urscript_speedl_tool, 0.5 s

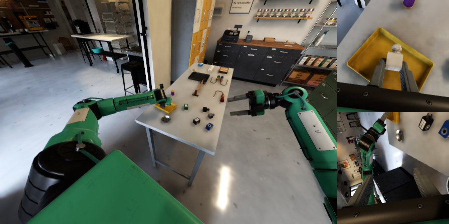R 307 345 424, -86 44 27, 42 90 -14, 75. L -24 535 702, 14 75 65, 98 0 -20, 26. Camera 1430, 0 66 75, 100 0 0

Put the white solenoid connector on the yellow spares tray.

speedl(in_tool([0.000, 0.000, 0.000, 0.00, 0.00, 0.00]), a=5) # right
rq_move(81) # right
speedl(in_tool([-0.010, 0.000, 0.012, 0.00, 0.00, 0.00]), a=5) # left
rq_move(255) # left
